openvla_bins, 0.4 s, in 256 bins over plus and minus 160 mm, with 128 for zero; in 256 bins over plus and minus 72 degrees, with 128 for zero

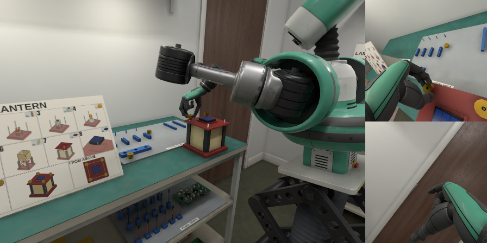R 396 -289 1244, -43 56 71, -45 -82 37, 72, tips 16 -12 123, 15 106 123, 6 44 74, -10 40 66, -21 39 59. L 35 -31 936, -5 95 31, 99 8 -7, 17, tips 15 -30 124, 24 -61 125, 6 -62 125, -10 -43 56, -22 -42 51. Base. Camera 416, 4 -95 -30

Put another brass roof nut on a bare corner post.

128 128 128 128 128 128 190 128 128 128 128 128 128 128 128 128 128 128 128 128 128 128 127 130 129 128 128 128 6 128 128 128 128 128 128 128 128 128 128 128 128 128 128 128 128 128 128
